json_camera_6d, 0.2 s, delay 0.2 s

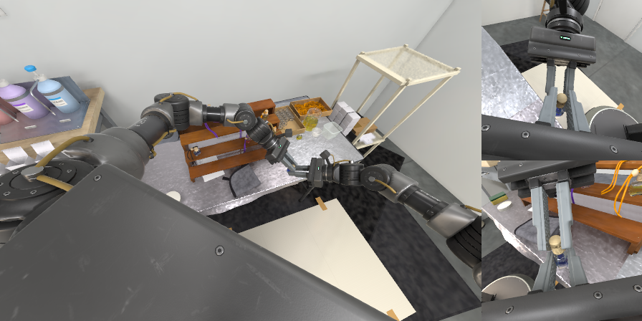R 219 44 685, -82 -1 58, 38 -76 52, 18. L 214 22 657, 71 67 23, -51 71 -49, 15. Camera 696, 0 -57 -82
{"right": {"position": [0.219, 0.044, 0.685], "rotation": [-0.434, -0.647, -0.627, 0.381, -0.763, 0.523], "gripper": 0.018}, "left": {"position": [0.214, 0.022, 0.657], "rotation": [0.489, -0.227, -0.842, -0.509, 0.710, -0.487], "gripper": 0.015}}

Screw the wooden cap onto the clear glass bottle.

{"right": {"position": [0.219, 0.043, 0.686], "rotation": [-0.466, -0.536, -0.704, 0.082, -0.818, 0.569], "gripper": 0.000}, "left": {"position": [0.214, 0.022, 0.658], "rotation": [0.380, -0.113, -0.918, -0.749, 0.545, -0.378], "gripper": 0.000}}
